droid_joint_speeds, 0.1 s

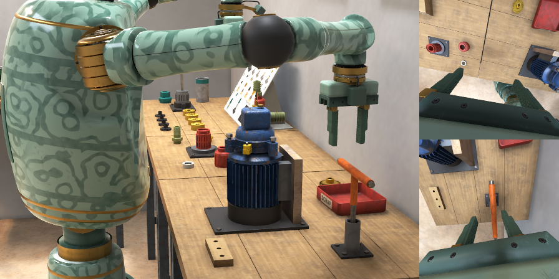R joints 108 36 -101 84 -113 104 -84, 551 -212 243, 0 0 -100, 99 14 0, 52. L joints 142 64 -119 114 150 -115 83, 408 324 344, 0 0 -100, -2 -100 0, 110. Torso joints 323. Base. Camera 56 -1556 582, 15 96 -23, 99 -15 -1

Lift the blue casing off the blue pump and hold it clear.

[0.33, -0.19, 0.05, 0.39, 0.21, 0.19, -0.83, 0.50, 0.00, -0.01, 0.00, 0.00, 0.00, 0.00, 0.00, 0.00, 0.000, 0.000, 0.000, 0.00]
